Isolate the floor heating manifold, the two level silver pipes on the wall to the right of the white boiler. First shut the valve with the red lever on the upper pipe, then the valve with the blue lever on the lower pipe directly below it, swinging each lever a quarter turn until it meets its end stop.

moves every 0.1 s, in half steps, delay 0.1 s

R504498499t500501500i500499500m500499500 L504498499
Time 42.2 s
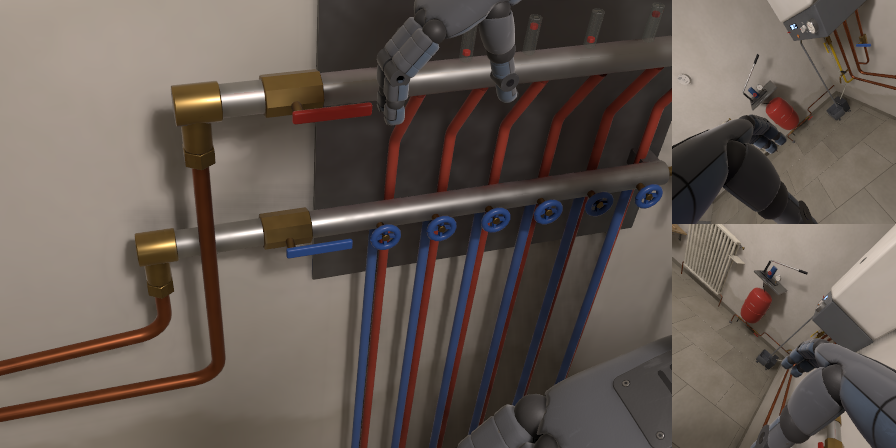C541 R522591391501600500403501474083t517489604i526592607m507592607e600574440 L526588300500600500597500526083t517511604i526408607m507408607e584568242

R501506504508494500500t500511501i500488500m500488500
R499518513521486496500
R494534523535478493500t500515501i500489500m500489500 L503498497
R493546533547470490500t500513500i500489500m500489500
R493552538552466487500t500513500i500488500m500488500
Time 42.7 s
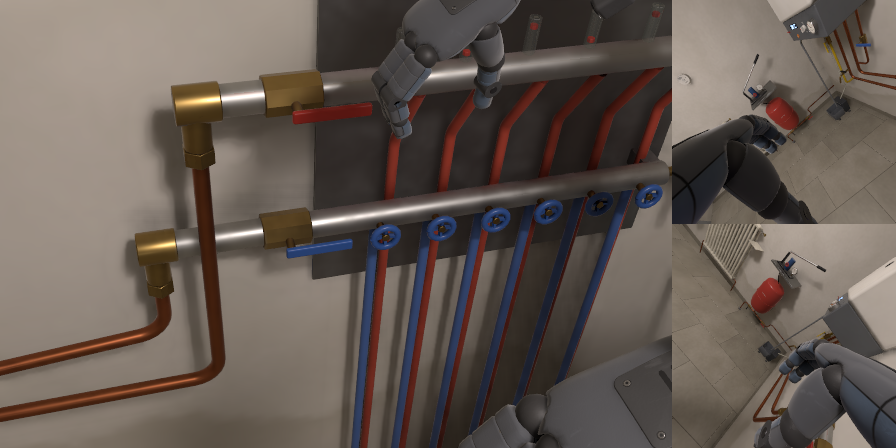C541 R521599397504597525409514460057t517505606i526578607m507578607e597573439 L526588300500600500597500526083t517511604i526408607m507408607e584568242

R493554538554464486500t500511500i500488500m500488500
R493554535555464484500t500505500i500495500m500495500
R493552535554464483500t500503500i500495500m500495500
R493550535552462482500t500499500i500498500m500499500
R494550537551462480500t500507499i500492498m500496499
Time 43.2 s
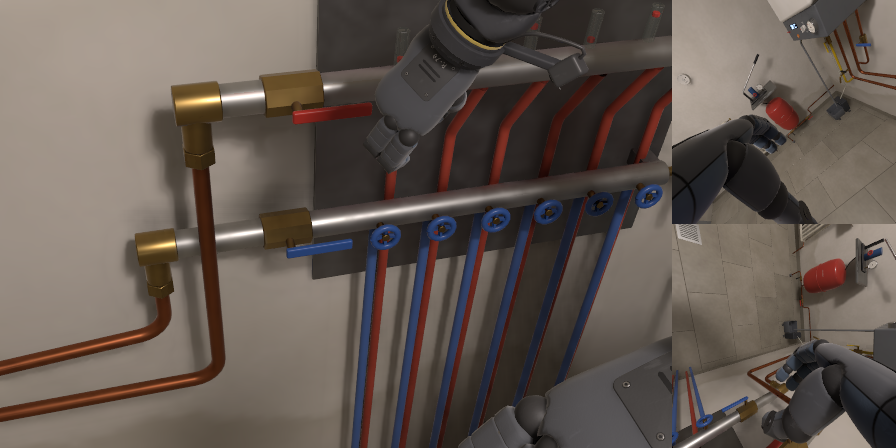C541 R518614409500571570432551448036t517514606i526566607m507566607e591570435 L526589300500600500597500526083t517511604i526408607m507408607e584568242

R496550535551462477500t500499500i500499500m500499500
R496550535551462477500t500508499i500493498m500496499
R496548535549464476500t500499500i500501500m500501500
R497546534549464476500
R497546534548464475500
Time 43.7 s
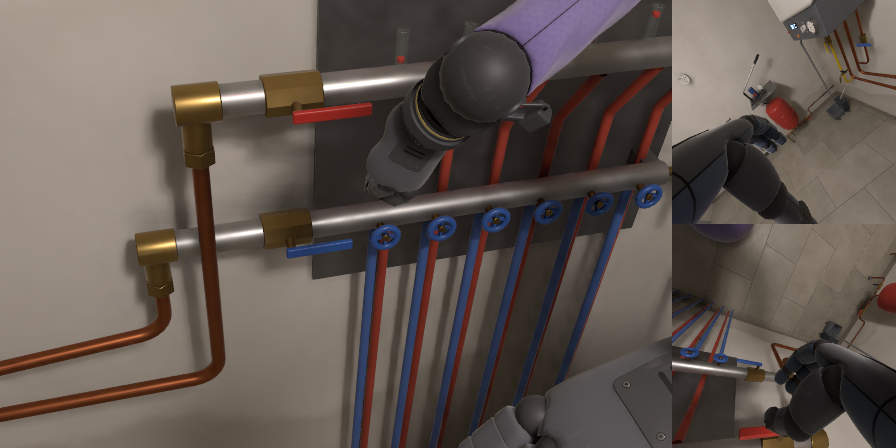C541 R515627420481533593465586462030t517518605i526563606m507563606e584568431 L526588300500600500597500526083t517511604i526408607m507408607e584568242

R497546537549462473500
R497544534547464473500
R499538533542468475500
R499530527534474480500
R500520517524482484500
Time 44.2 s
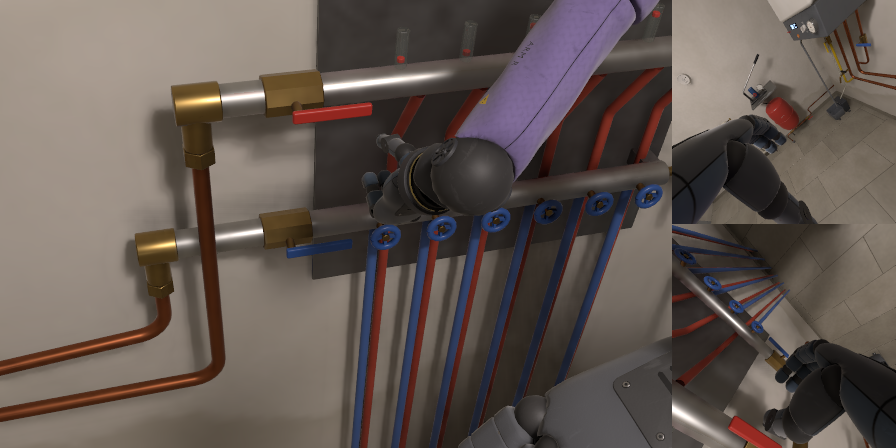C541 R513638429457504590493599493032t517516605i526564606m507564606e577568426 L526589300500600500597500526083t517511604i526408607m507408607e584568242

R501510510516490490500
R503502503
R504498499500498500500
hold
R503496500500500500500t500501500
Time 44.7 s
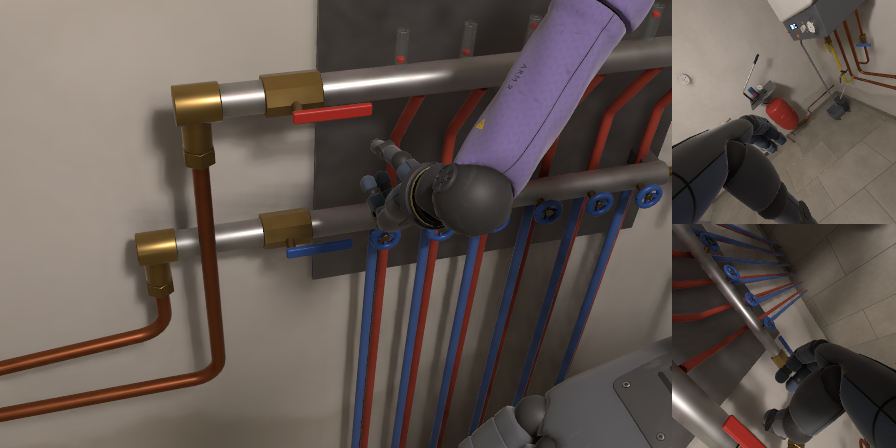C541 R513640431451498587499600501032t517516605i526564606m507564606e574568425 L526588300500600500597500526083t517511604i526408607m507408607e584568242

R499486510t500503500i500499500
R492470525t500507499i500496499m500498500
R486462540t500504500i500497500m500499500
R480466545t501514497i500490498m500495499
R480474542t500502501i500496501m500496501
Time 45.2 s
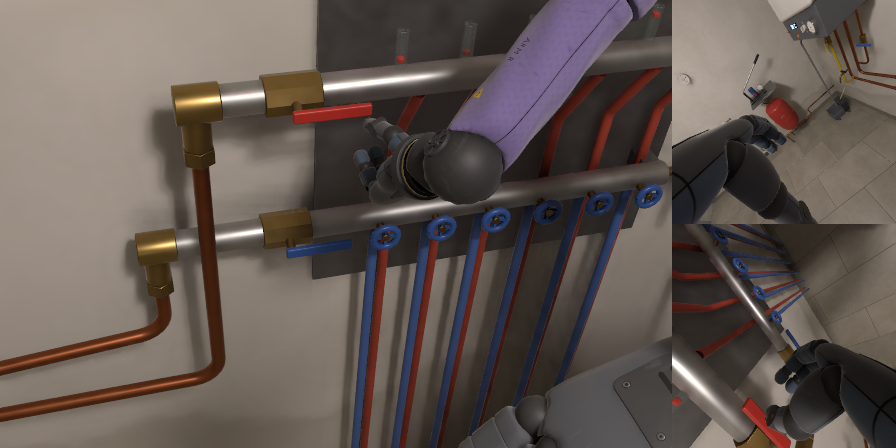C541 R510635437451498587499600502025t517522605i526562606m507562606e578567426 L526588300500600500597500526083t517511604i526408607m507408607e584568242

R482484535t500501501i500496501m500496501
R487490527t499498502i500497501m500497501
R493494518t500499500i500499500m500499500
R497496508t501511497i500492497m500495499
R500496503t502522492i500485494m500491497
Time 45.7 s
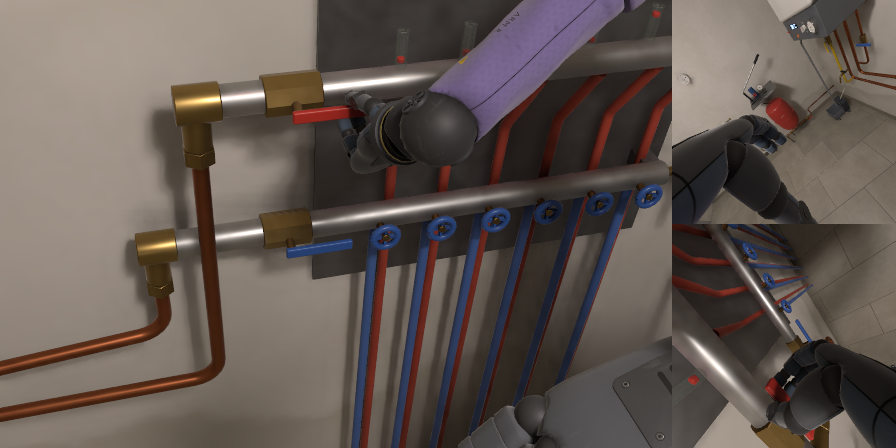C541 R505632446451498587499600502014t517526605i526556606m507556606e580568428 L526588300500600500597500526083t517511604i526408607m507408607e584568241

R501496501t502524491i500484493m500491497
Rt502518494i500488495m500494498
Rt502516494
Rt501514495i500490496m500496498
Rt501511496i500493497m500497499
R503502500496500507500t501509497i500494498m500498499
R503506500492500517500
R501514501484500527500t501508497i500495498
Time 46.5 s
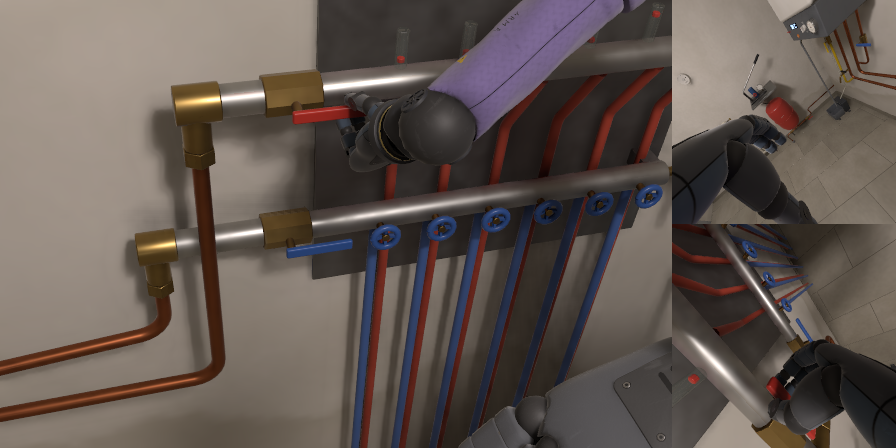C541 R505633446451498587496600499011t517527605i526554606m507554606e581569430 L526588300500600500597500526083t517511604i526408607m507408607e584568242

R499520501480500537500t501509497i500494498
R496524499476500547500t501511497m500497499
R493526499473498550500t501514496i500492497m500496499
R490526499473498550500t502515496i500491497
R486524497472498551500i500490496
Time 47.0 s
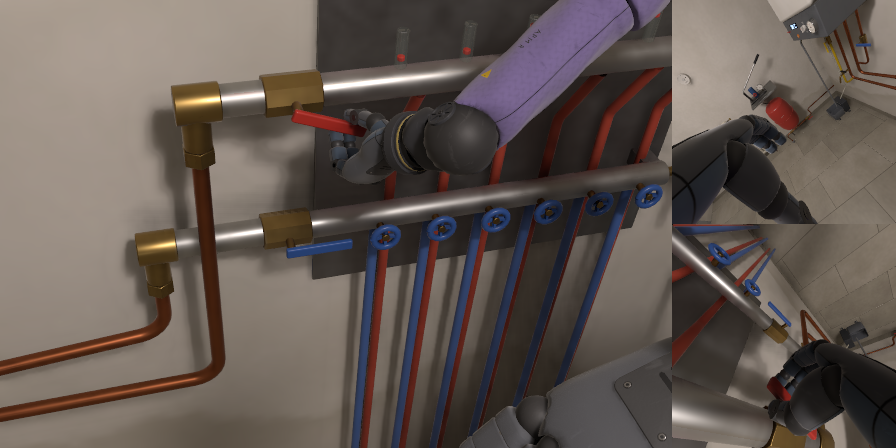C541 R503639445451498587458588479011t517528604i526554606m507554606e589582442 L526588300500600500597500526083t517511604i526408607m507408607e584568242

R484522496472498551500
R483520494472498551500t501512496i500492497
R482518493472498551500t501510497i500494498m500498499
R479514493473498552500t501508497i500495498
R477512492473500552500t501507498i500496499m500499500
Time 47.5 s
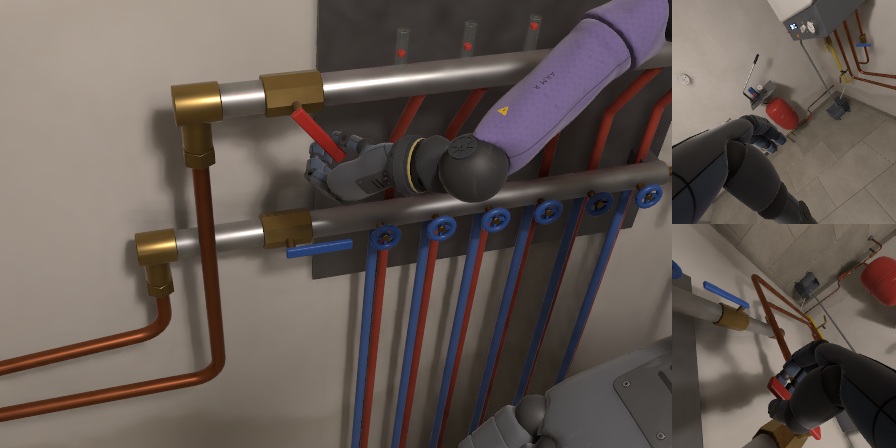C541 R498645444451499587425551458010t517528605i526553606m507553606e592597448 L526588300500600500597500526083t517511604i526408607m507408607e584568241

R476510490472500551500t501506498
R476506490473498550500t501507498
R477502492476498547500
R480500492479498538500t501508498
R486498494484498530500
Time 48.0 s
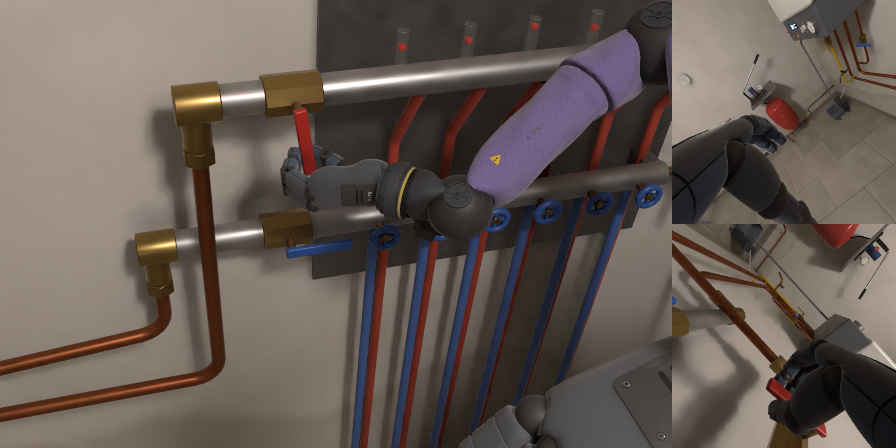C541 R491647442451498587413505451010t517527605i526553606m507553606e589608449 L526588300500600500597500526083t517511604i526408607m507408607e584568241

R493496496490500518500t502507499
hold
R499496496500500503500t502507499i500498499m500501500
Rt502506499i500499500
Rt502504499i500501500m500502501
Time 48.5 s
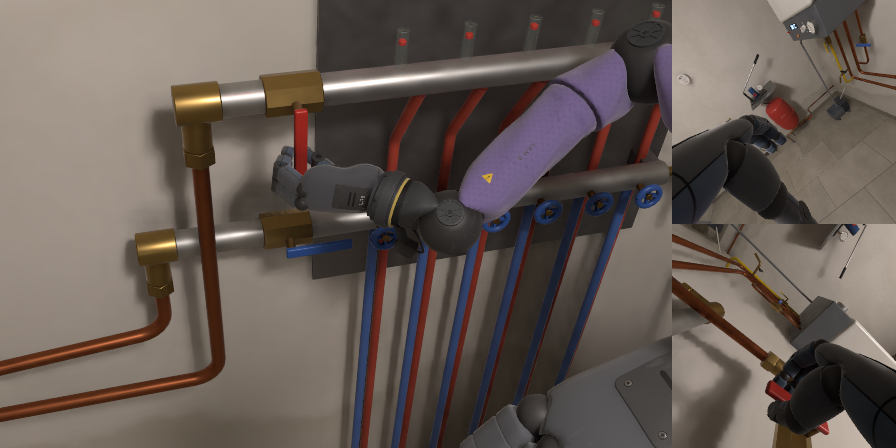C541 R489647442451498587413488452011t516525606i526552606m507552606e588613449 L526588300500600500597500526083t517511604i526408607m507408607e584568241

R499496496497500503500t502504499m500503501
R496496496496500507500t501503499m500502500
R496496496497498508500t501502500i500501501m500501501
Rt501504500
Rt502506499
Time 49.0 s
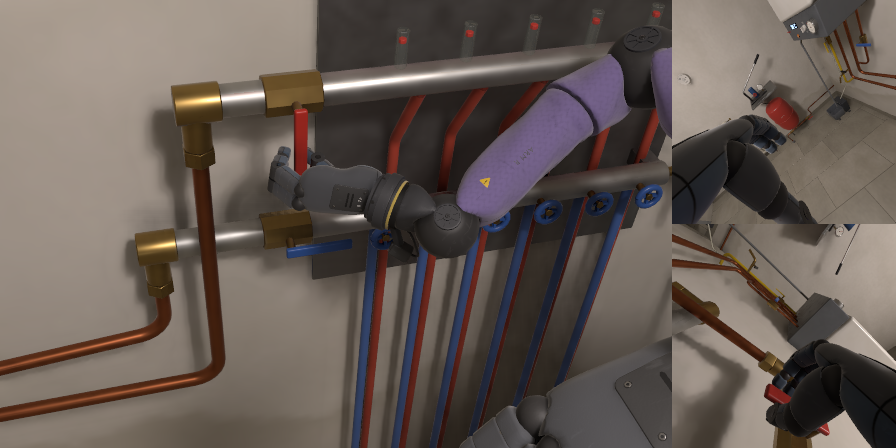C541 R488647441451498587414484451017t515521606i526554606m507554606e587614449 L526588300500600500597500526083t517511604i526408607m507408607e584568241

Rt502508499
Ri500501500m500501500
Rt503498499i500510500m500510500
R503494497t503497499
Rt503496498
R504496496500502500500t502497498
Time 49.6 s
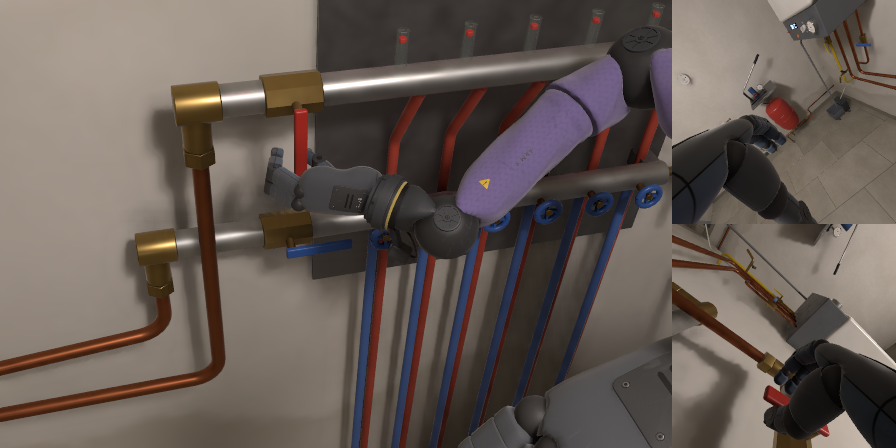C541 R488647441450498587414484451030t518518606i526563607m507563607e587614449 L526589300500600500597500526083t517511604i526408607m507408607e584568241

R506496494
R506496494t500498500
R507496490
R511496483t499500501
R520504475501500496500
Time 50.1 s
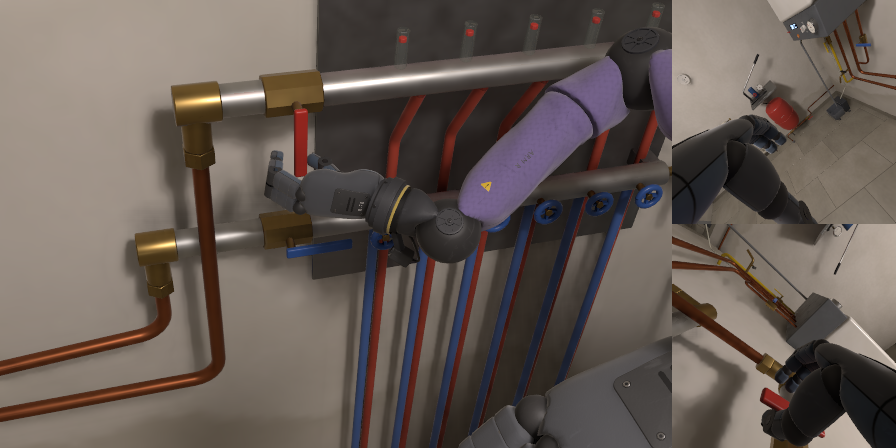C541 R489647439451499587414484452034t518515605i526564607m507564607e587615448 L526588300500600500597500526083t517511604i526408607m507408607e584568241

R528518466504502490500t499501501
R531534466511504472500
R530550476520506449500
R528560486525508438500
R524566493524508436500
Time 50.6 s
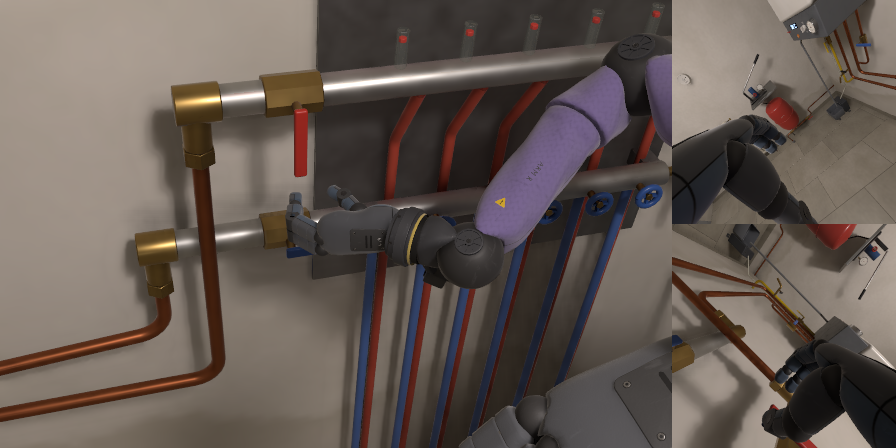C541 R497659432455502589413521456033t517516606i526564607m507564607e586618448 L526588300500600500597500526083t517511604i526408607m507408607e584568241

R523574497525508435500
R523578503525508435500
R523580506525508435500
R523580508525508435500
R521580510525508435500
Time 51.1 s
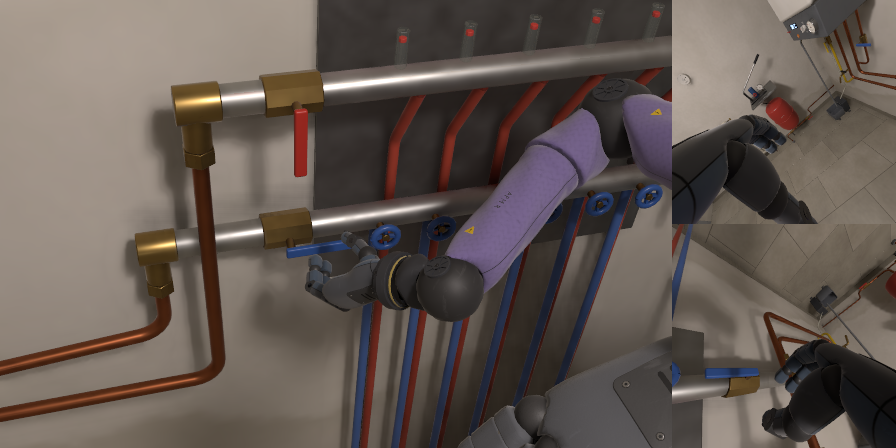C541 R503681434464505593441577474033t517516606i526564607m507564607e581633444 L526588300500600500597500526083t517511604i526408607m507408607e584568241

R520578511525508435500
R518568510524508439500
R516558507523508443500
R513544507518506453500
R510528504513504465500
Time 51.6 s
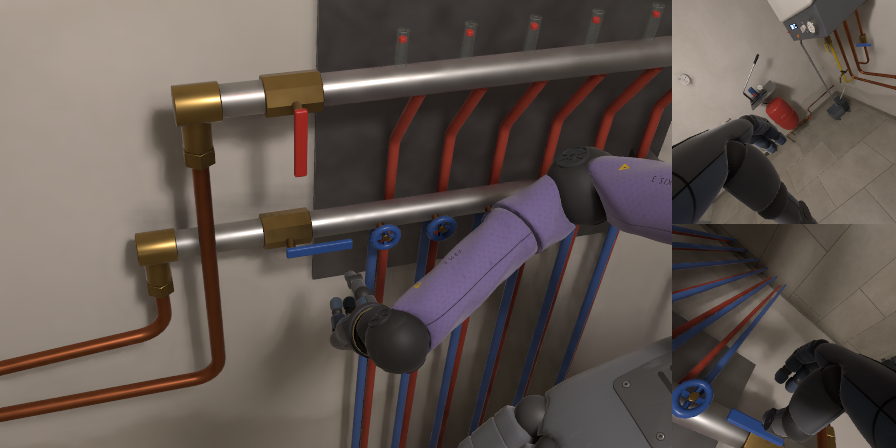C541 R507700437473501596491600496033t517516606i526564607m507564607e573648433 L526589300500600500597500526083t517511604i526408607m507408607e584568241

R507512501508502480500
hold
hold
R503496500500500500500
hold
R500492503t499501500i500499500m500499500
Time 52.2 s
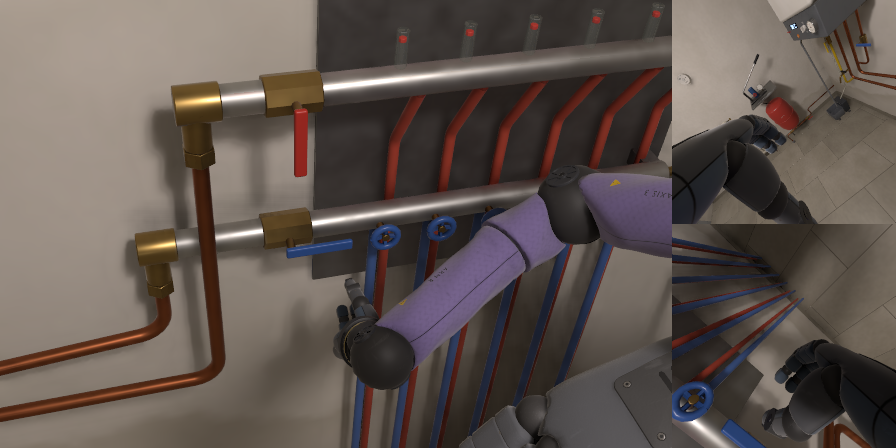C541 R507702437474500596500600500033t517516606i526564607m507564607e571650431 L526588300500600500597500526083t517511604i526408607m507408607e584568241

R494478520
R490464538
R489462548t500507499i500495499m500497499
R489468551t500506500i500493500m500493500
R490480544t500503499i500497499m500498499
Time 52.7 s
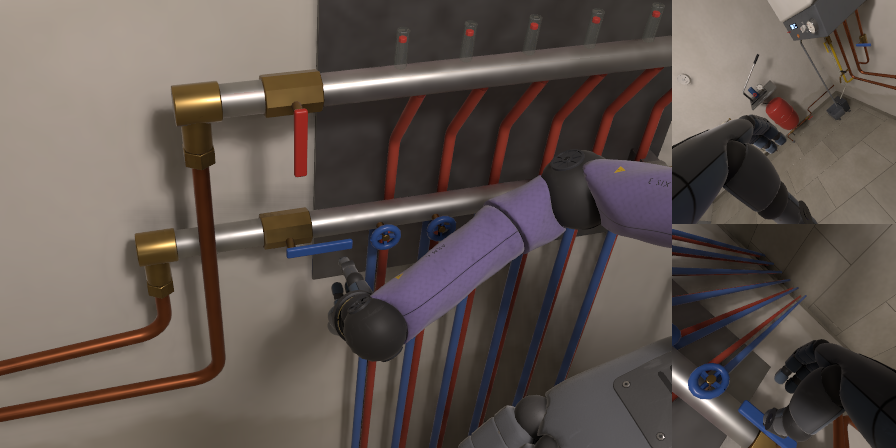C541 R505696446474500596500600500026t517520605i526562607m507562607e573644435 L526588300500600500597500526083t517511604i526408607m507408607e584568241

R493488535t501509498i500493498m500496499
R496492524t500503500i500495500m500495500
R499496516i500496501m500496501
R500496508t499500501i500497501m500497501
R501496504t500503499i500497498m500499499
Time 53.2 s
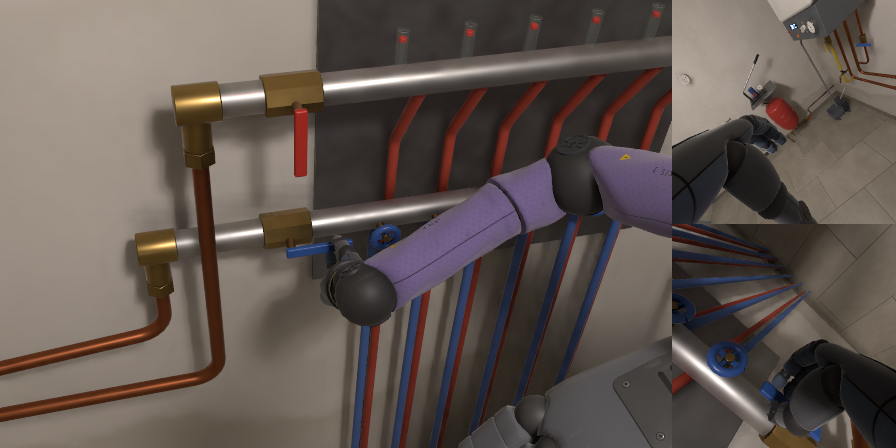C541 R503694453474500596500600500014t517525605i526555606m507555606e573643436 L526589300500600500597500526083t517511604i526408607m507408607e584568241

R501496501t501515495i500489495m500495497
Rt503525489i500482491m500491496
Rt503527488i500481490m500490496
Ri500480490m500489496
Rt503526488
hold
R504494499t503527488
R506492497
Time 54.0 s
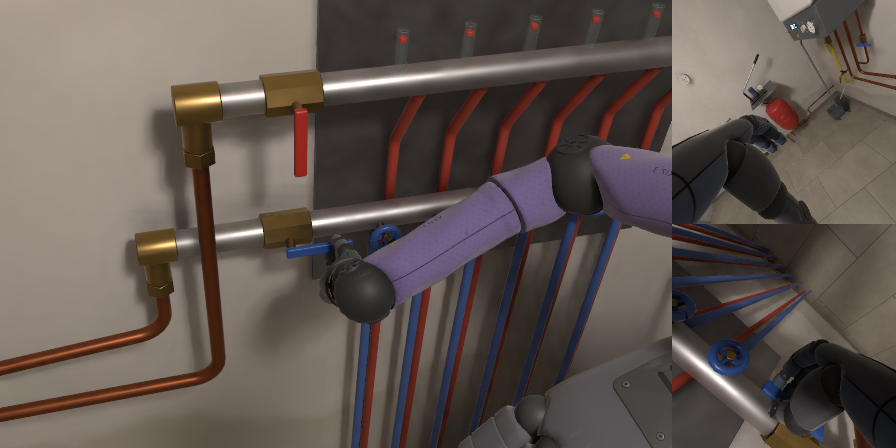C541 R502694454474500596500600500010t517528604i526553606m507553606e573643436 L526588300500600500597500526083t517511604i526408607m507408607e584568241

hold
hold
R504498499499500510500
R503506497494500523500
R503514497490500535500
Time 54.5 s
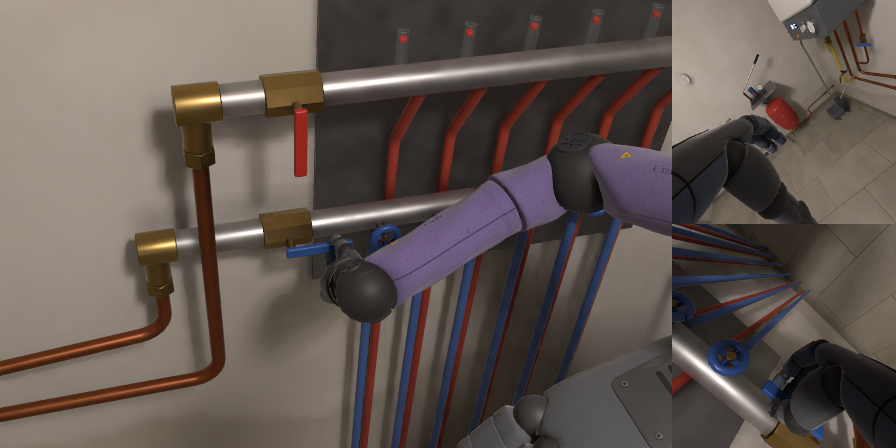C541 R502694454474500596495600499010t516528605i526553606m507553606e575642437 L526588300500600500597500526083t517511604i526408607m507408607e584568241

R499522499489500545500
R494524497487500552500
R493524496486500554500
R489522494486498554500
R486520494487498555500
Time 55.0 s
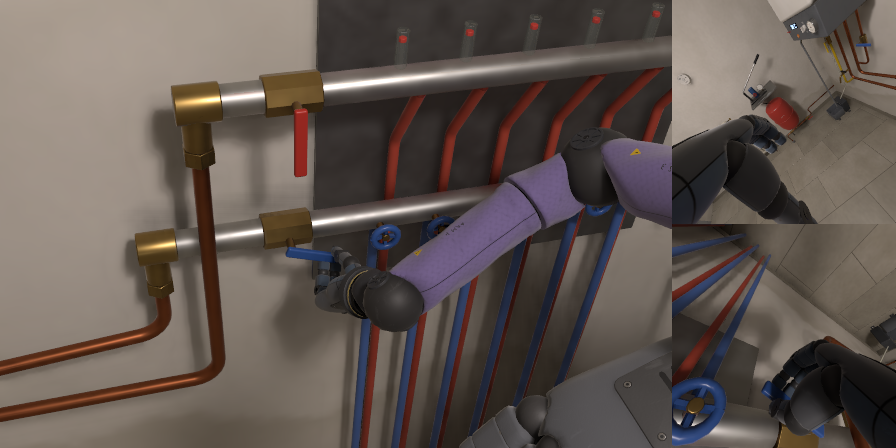C541 R501701454474500597452587487010t516528605i526553606m507553606e580643439 L526588300500600500597500526083t517511604i526408607m507408607e584568241

R483518494486500557500
R482514493486500557500
R477512492486498557500e501530484
R477508492486498557500
R476504490486500554500
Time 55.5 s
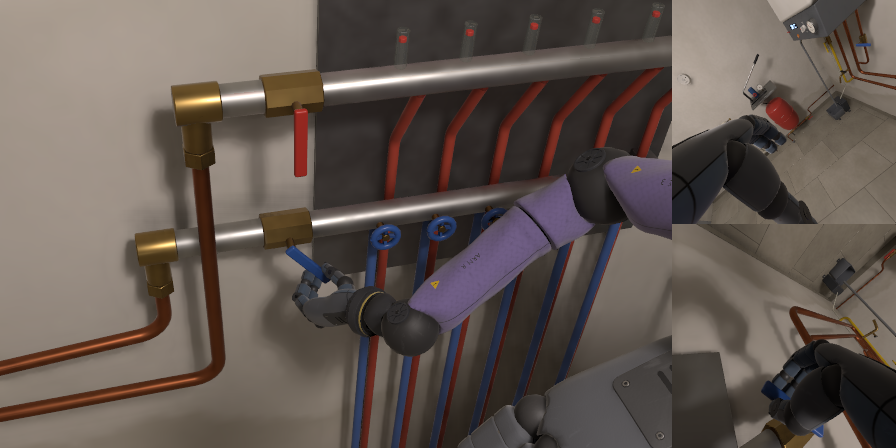C541 R496707452474500596419554478010t516528605i526553606m507553606e582649437 L526588300500600500597500526083t517511604i526408607m507408607e584568241

R475502492486500554500
R476498490487498552500
R479494490489498548500
R482492493492500540500
R487490493493500530500
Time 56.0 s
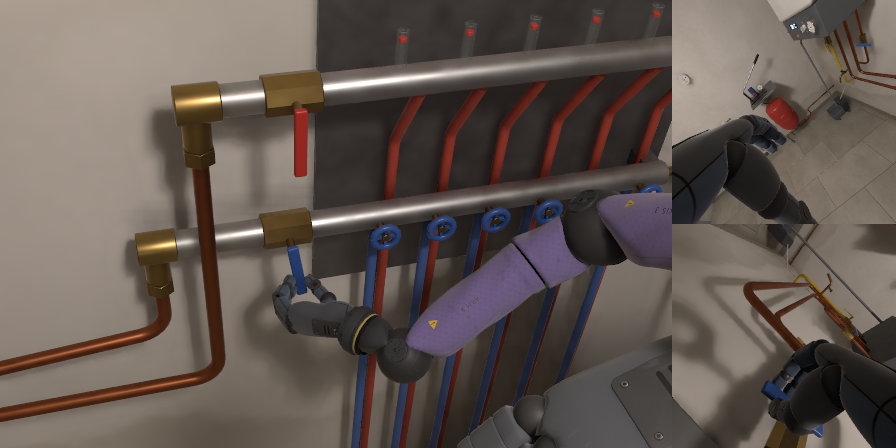C541 R489709451473501596404507473010t517528605i526553606m507553606e581660430 L526589300500600500597500526083t517511604i526408607m507408607e584568241

R494490494497500517500
hold
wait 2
Rt502515495i500490496m500495498
R501490496t500501500i500501500m500501500
R501490493t500498500i500502500m500502500
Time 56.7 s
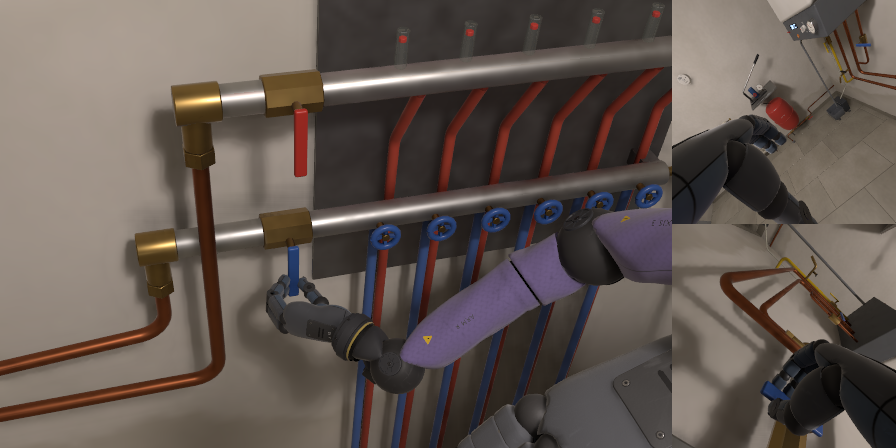C541 R487709450474500597404493474010t517527605i526553606m507553606e580663427 L526588300500600500597500526083t517511604i526408607m507408607e584568241

Rt499497500i500504500m500504500
R503496494t499491499i500510500m500511500
R504498493t499477499i500521500m500520500
R507500484m500518500
R511498477t500488500i500512500m500512500
